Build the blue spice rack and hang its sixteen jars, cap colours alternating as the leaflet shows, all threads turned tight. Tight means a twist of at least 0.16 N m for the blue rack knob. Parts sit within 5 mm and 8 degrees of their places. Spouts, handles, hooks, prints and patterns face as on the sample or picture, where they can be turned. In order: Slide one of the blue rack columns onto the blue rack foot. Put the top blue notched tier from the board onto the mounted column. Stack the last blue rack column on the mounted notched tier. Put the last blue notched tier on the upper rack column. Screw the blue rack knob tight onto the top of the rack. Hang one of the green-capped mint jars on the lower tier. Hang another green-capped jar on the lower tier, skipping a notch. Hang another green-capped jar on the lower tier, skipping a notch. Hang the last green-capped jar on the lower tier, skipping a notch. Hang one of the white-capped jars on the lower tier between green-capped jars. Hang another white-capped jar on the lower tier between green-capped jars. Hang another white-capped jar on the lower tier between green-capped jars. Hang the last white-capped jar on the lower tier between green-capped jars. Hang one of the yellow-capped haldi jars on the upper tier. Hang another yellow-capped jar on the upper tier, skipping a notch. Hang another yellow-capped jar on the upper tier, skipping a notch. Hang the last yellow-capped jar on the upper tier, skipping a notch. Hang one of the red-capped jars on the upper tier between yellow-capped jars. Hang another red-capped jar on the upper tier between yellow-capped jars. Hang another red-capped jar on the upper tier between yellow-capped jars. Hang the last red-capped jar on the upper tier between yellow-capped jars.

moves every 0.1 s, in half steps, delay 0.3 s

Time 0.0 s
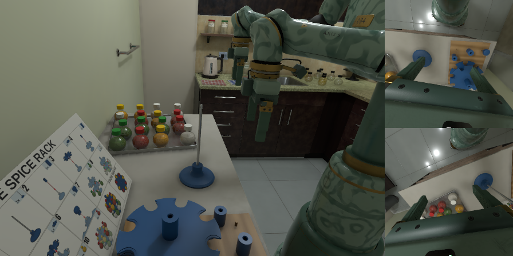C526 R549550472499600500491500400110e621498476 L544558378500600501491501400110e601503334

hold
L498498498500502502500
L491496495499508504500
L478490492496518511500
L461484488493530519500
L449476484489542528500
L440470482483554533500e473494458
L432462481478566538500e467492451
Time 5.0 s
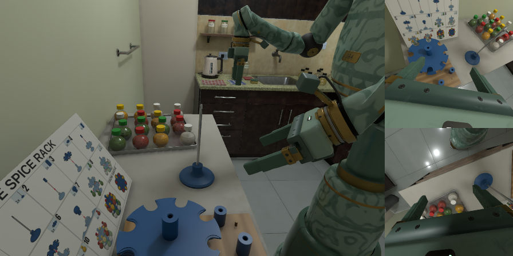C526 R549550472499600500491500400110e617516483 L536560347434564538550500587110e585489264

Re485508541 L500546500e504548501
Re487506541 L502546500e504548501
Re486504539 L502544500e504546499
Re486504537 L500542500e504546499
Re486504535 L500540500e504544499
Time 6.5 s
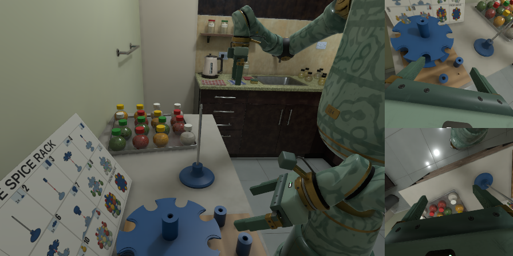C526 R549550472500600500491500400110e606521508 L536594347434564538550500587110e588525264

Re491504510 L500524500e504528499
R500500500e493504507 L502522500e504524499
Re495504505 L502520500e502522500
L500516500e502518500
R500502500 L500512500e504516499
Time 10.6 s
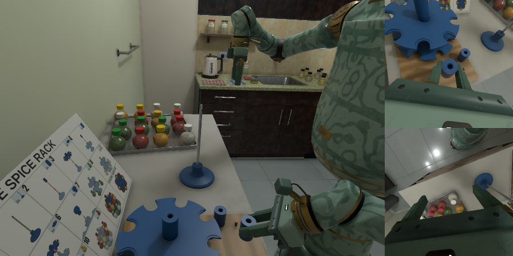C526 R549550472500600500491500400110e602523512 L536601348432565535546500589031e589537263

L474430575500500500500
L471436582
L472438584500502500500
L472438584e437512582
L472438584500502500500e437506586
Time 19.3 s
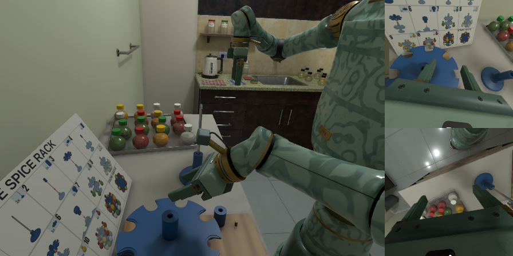C526 R549550472500600500491500400110e602523512 L496586351430564530539500592060e568530273

L493496481
hold
hold
hold
hold
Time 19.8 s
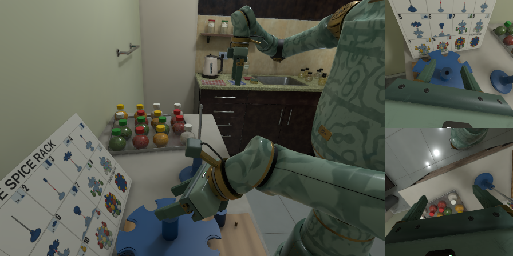C526 R549550472500600500491500400110e602523512 L492585341429564529538500592060e570525268

hold
hold
L500500502
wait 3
L502512500
L502528500
L500546502
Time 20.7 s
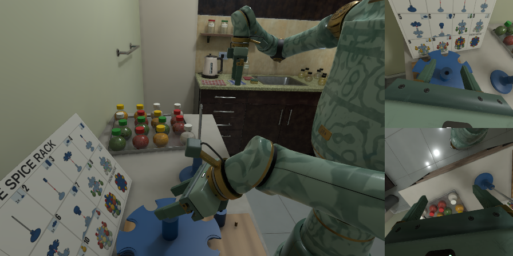C526 R549550472500600500491500400110e602523512 L492585341429564529538500592060e570525268

L501556504
L501550504
L500536502
L502520500
L502508500
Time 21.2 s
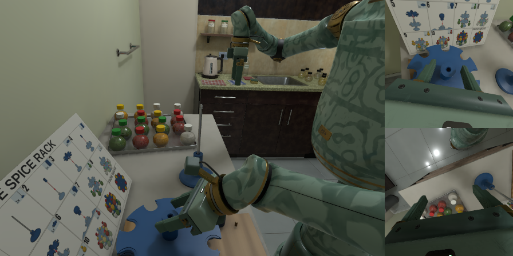C526 R549550472500600500491500400110e602523512 L492595342429565529538500592060e570530271

hold
L500500500
L500500500500498500460
L500500500500498500460
L500500500500500500460
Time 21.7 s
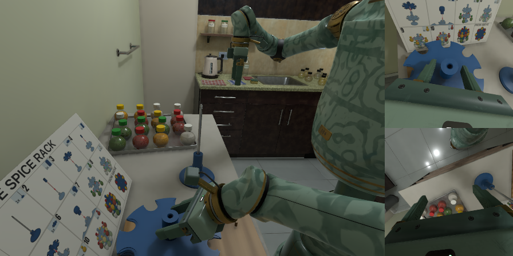C526 R549550472500600500491500400110e602523512 L492599342429564529538500592060e571533273

L500500500500500500466
hold
hold
L502486500
L502468500
L500440500
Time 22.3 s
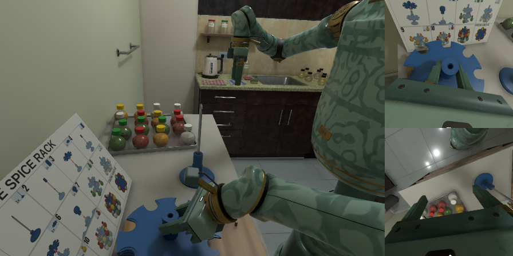C526 R549550472500600500491500400110e602523512 L492599342429564529538500593035e571533273

L500418500500496500500
L501402506500492500500
L502396512500488502500
L506398523500490502500
L510402537500494500500
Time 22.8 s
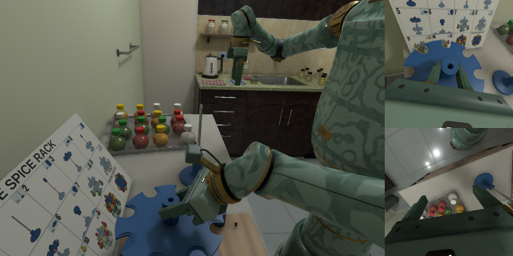C526 R549550472500600500491500400110e602523512 L492583342429565526535500594034e569525269

L513410555
L516420570
L518432582500504502500
L521444590500506500500
L522452594502508500500
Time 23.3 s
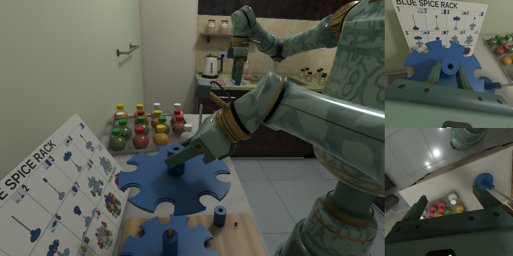C526 R549550472500600500491500400110e602523512 L495559353427565523530500595034e562520273

L523458598502508500500
L523468600500508502500
L525476601500508502500
L526484603500508500500
L526492603502508500500
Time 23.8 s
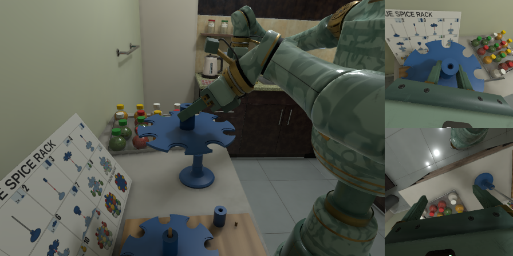C526 R549550472500600500491500400110e602522512 L501547378429565527536500593035e550519292

L526498603502508500500
L527502601500508500500
L524504595500508502500
L523504585500508502500
L517504564502506500500
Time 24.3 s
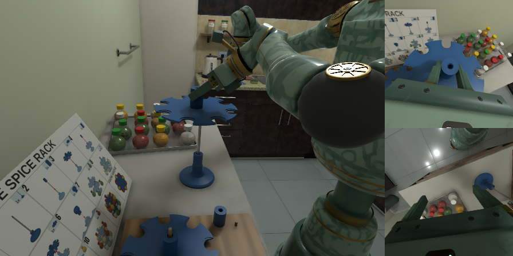C526 R549550472500600500491500400110e602522512 L507546406431565532542500591035e543520316

L511500539
L505500517500502500500
hold
hold
L502498498
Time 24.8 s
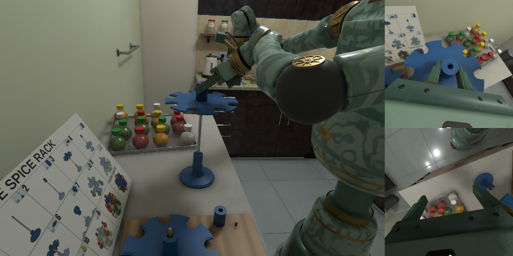C526 R549550472500600500491500400110e602522512 L511547421432564535546500589034e543520329

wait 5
L502498498
hold
hold
hold
L500500500
L500504500
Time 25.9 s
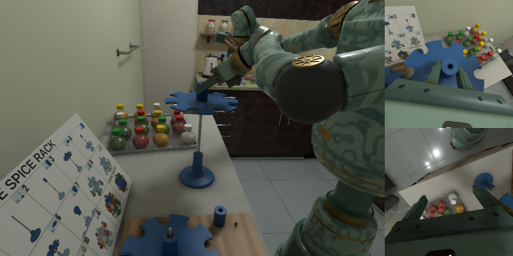C526 R549550472500600500491500400110e602523512 L511547420432564535546500589034e543520329

L502508500
L502508500
L500508500
L500508500
L502508500
L502506498
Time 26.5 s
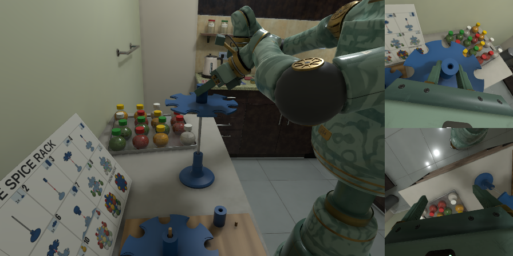C526 R549550472500600500491500400110e602523512 L511549421432564535546500589034e544521329

L502504498
L502502500
hold
hold
hold
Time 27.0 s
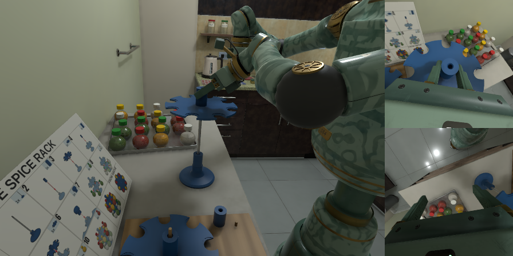C526 R549550472500600500491500400110e602523512 L511551420432564535546500589034e544522329

L502512500
L502532500
L500558498
L500578498
L500588498
L500590498
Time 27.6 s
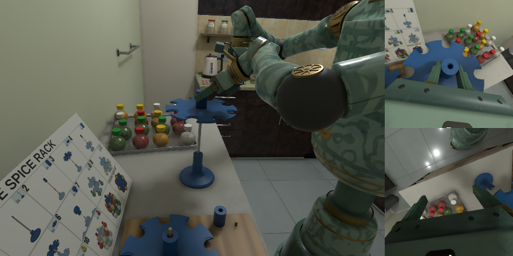C526 R549550472500600500491500400110e602523512 L511556421432564535546500589035e545525329

L500590498
L502590500
L502584500
L502572498
L500548498
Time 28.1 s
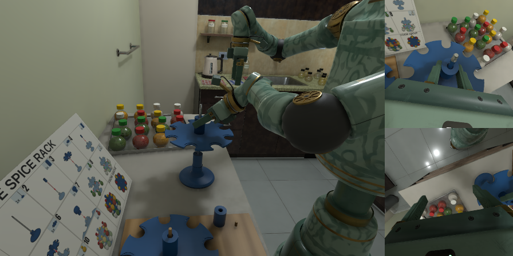C526 R549550472500600500491500400110e602523512 L511580421432564535546500589035e550535329

L500528500
L500512500
L500504500
hold
hold
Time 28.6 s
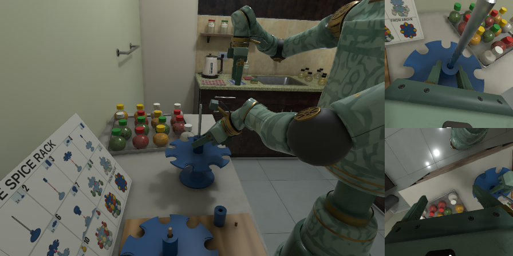C526 R549550472500600500491500400110e602523512 L511594420432564536546500589034e553539331

L500500500500500500525
hold
hold
hold
L506494497
L513484492
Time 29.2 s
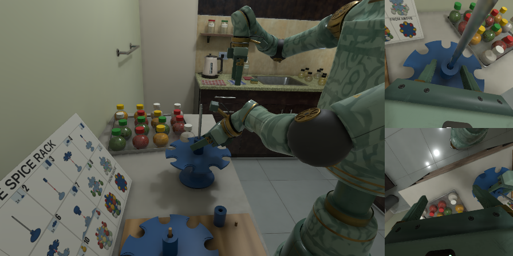C526 R549550472500600500491500400110e602523512 L511594420432564536546500589059e553539331

L524470486
L535456478
L538462463500502500500
L531484446500506500500
L521508430500508500500
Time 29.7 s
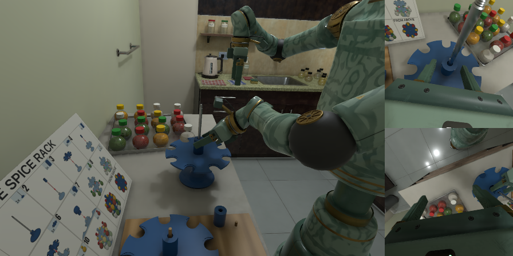C526 R549550472500600500491500400110e602523512 L515590418432564536547500589059e553539328

L514526414500510500500
L513536407500512500500
L512540405498514500500
L510542405498512500497
L511544407500512500500
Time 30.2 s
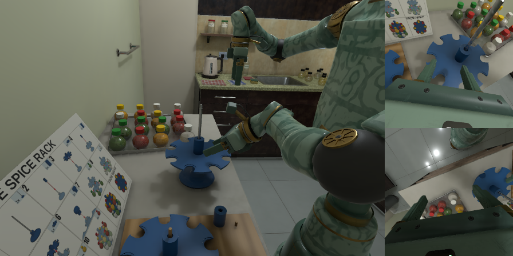C526 R549550472500600500491500400110e602523512 L522591398435564541553500584059e554538305

L512546413500512500500e528480426
L509546419500510500500
L507538436500508500500
L507528456500506498500
L504518475
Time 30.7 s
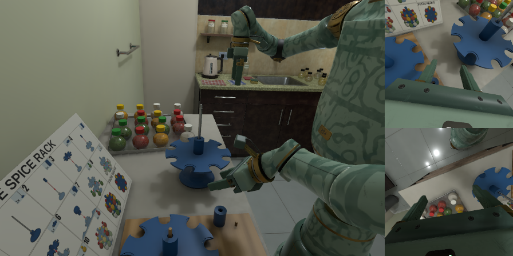C526 R549550472500600500491500400110e602523512 L524601377440564547562500579056e560534287

hold
hold
L500498500
hold
hold
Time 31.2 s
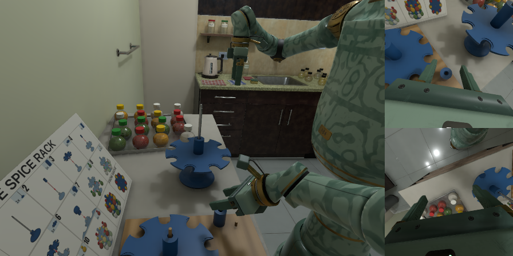C526 R549550472500600500491500400110e602523512 L525607368442565549565500576056e565533280

L500510500
L500524500
L502542498
L502552498
L502546500
L502534500
L502520500
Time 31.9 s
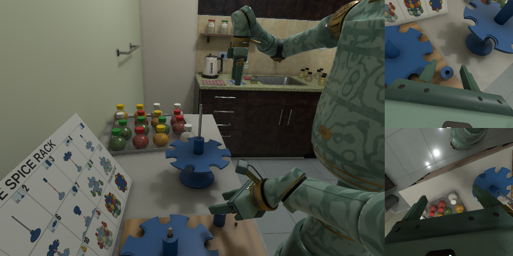C526 R549550472500600500491500400110e602522512 L525613368442565549564500576056e566537282

L500508498
L500502498
hold
L502500500500500502460
L500500500500500502460
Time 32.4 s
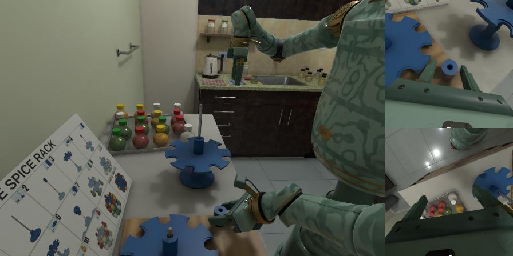C526 R549550472500600500491500400110e602522512 L525620368442565549564500576056e567540284

L500500500500500500460
L500498500500500500490
L500498500500500500490
L500498500500500500490
hold
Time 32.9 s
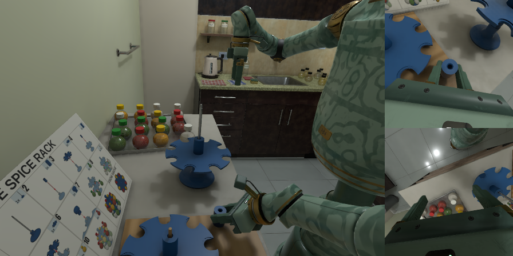C526 R549550472500600500491500400110e602522512 L525620368441564549565500576032e568541284

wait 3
L502484500
L502466500
L500438500500496500500
L499414504500492500500
L498400512500490500500
L494396523500488500500e474464500
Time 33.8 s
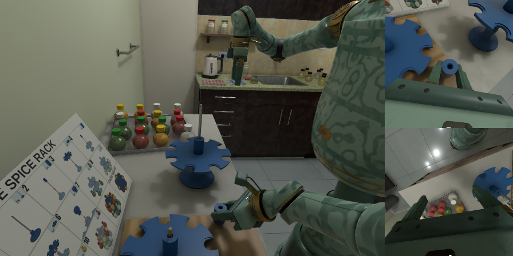C526 R549550472500600500491500400110e602523512 L525615368441564549564500577032e566537281

L490398536500488500500e465470518
L488404549500490500500
L484410562500492500500
L482416572500494500500
L480420576500494500500
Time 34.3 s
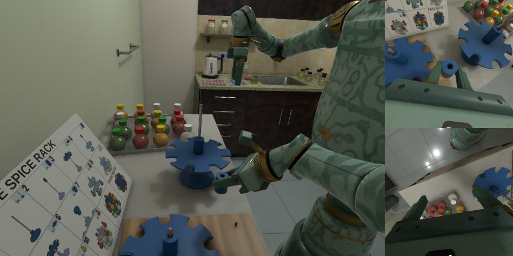C526 R549550472500600500491500400110e602523512 L524589374437564543556500583032e559528283

L479422577500494500500
L480422576
L480422576500496502500
L480422576502494502500
L480426576502494500500
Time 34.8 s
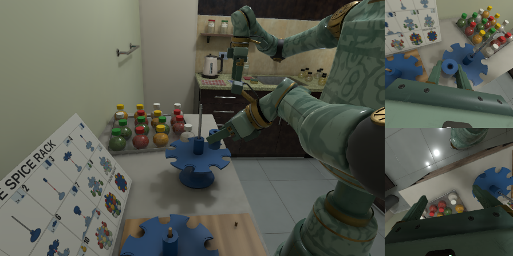C526 R549550472500600500491500400110e602522512 L518567393435565539551500586032e547523301

L480442576500496500500
L482462574500496500500
L486484559
L490502538500498502500
L495506517
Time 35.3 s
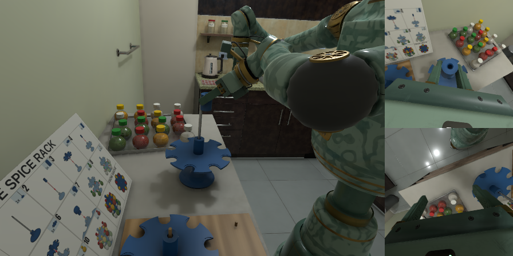C526 R549550472500600500491500400110e602522512 L513550411433565536548500588032e542517319

hold
hold
hold
hold
L502502500
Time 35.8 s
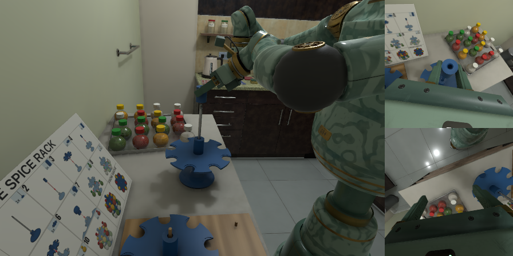C526 R549550472500600500491500400110e602523512 L511549421432564535546501589032e542516329

L502506498502500498500
L502508498
L502508498
L502510500
L502510500
L502510500
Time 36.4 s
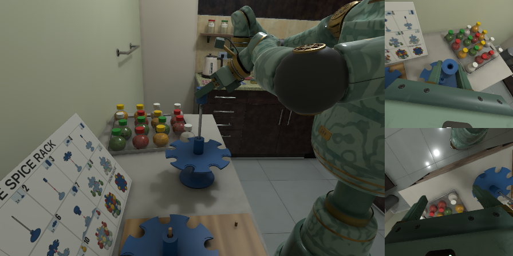C526 R549550472500600500491500400110e602523512 L511550420433565536546499589032e542516328

L502508498
L500506498
L500502500
hold
hold
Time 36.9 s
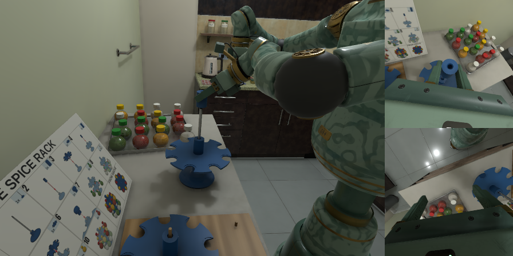C526 R549550472500600500491500400110e602523512 L511553420432565536546500589032e542518328

hold
L502512500
L502528500
L502548500
L500566500
L500578500
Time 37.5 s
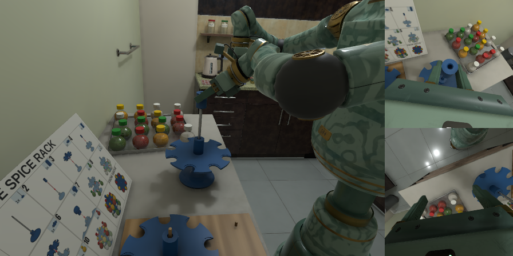C526 R549550472500600500491500400110e602523512 L511555420432565536546500589032e543519328

L502580500
L502572500
L502558500
L502540500
L500524500
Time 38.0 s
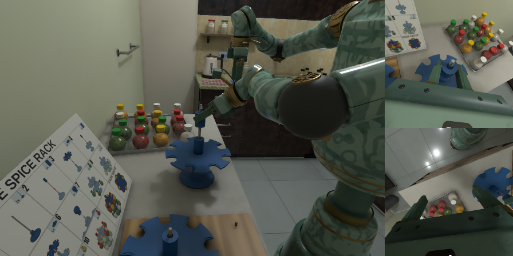C526 R549550472500600500491500400110e602523512 L511574420433565536546500589032e547528329

L500510500
hold
hold
L500500500500500498528
hold
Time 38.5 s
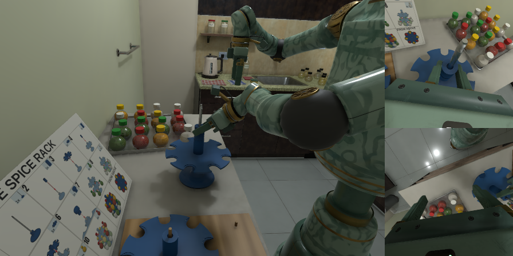C526 R549550472500600500491500400110e602523512 L511582420432565536547500589032e548531330

hold
hold
L504498497
L511488494
L518476489
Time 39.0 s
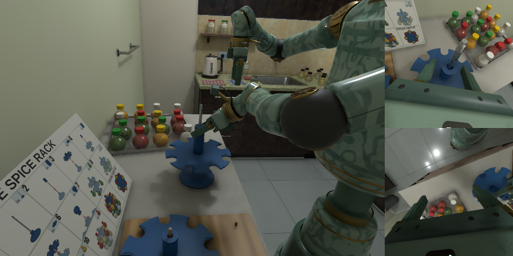C526 R549550472500600500491500400110e602523512 L511582420433565536547499589060e548531330

L529462479
L535456468
L520472450500498502500
L497496434500496502500
L478518417
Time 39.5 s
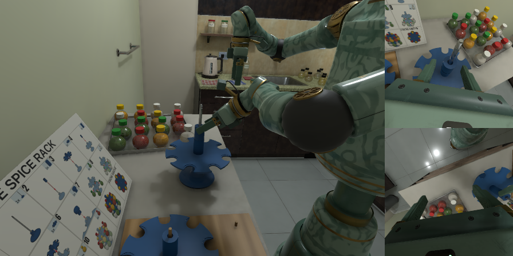C526 R549550472500600500491500400110e602523512 L517575416433565536547499588060e547530324

L468530404500496500500
L465534398
L465536398500496500500e516482416
L463534399
L463534399498496500500
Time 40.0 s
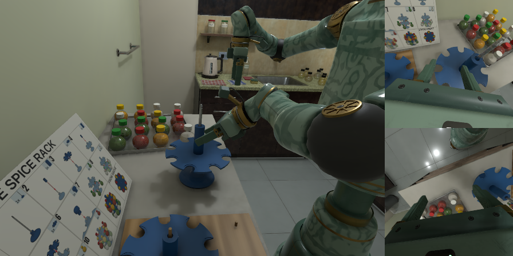C526 R549550472500600500491500400110e602523512 L512579394432565534544499590060e549529304

L465534398498496500500
L465534399500496500500
L465534399500496500500
L465534400
L468532404500496500500
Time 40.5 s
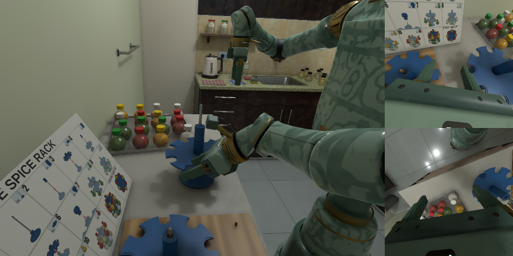C526 R549550472500600500491500400110e602523512 L502589367430565532541500591060e556524285

L471528412
L479520435
L485514458
L493506481498498500500
L499502494
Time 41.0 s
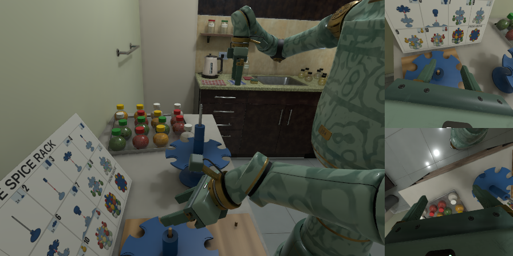C526 R549550472500600500491500400110e602523512 L493597344430565530539500592060e563522274

hold
hold
L500498500
hold
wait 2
L500514502
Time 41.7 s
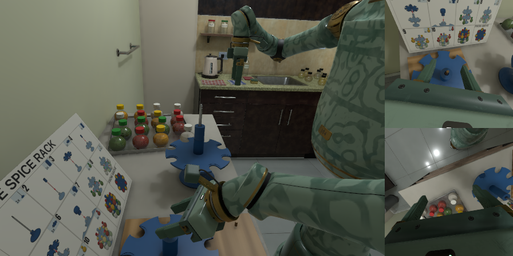C526 R549550472500600500491500400110e602523512 L492598341429565529538500592060e563522273

L500532502
L500552502
L500564500
L502558502
L502542500
L500524500
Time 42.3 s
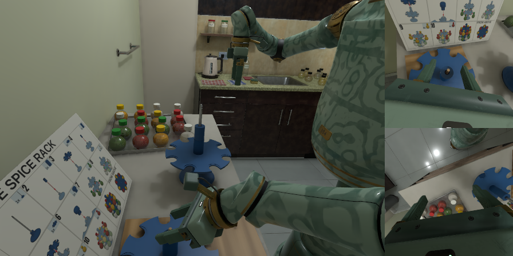C526 R549550472500600500491500400110e602523512 L492606341430565529538500592060e564529277

hold
L500502500
L502500498
L502500498500500502460
L502500500500500502460
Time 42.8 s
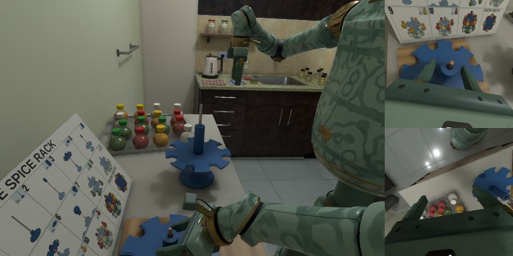C526 R549550472500600500491500400110e602522512 L492614342429565529538500592060e564533280

L500500500500500500460
L500500500500500500490
L500500500500500500490
L502500500500500500490
hold
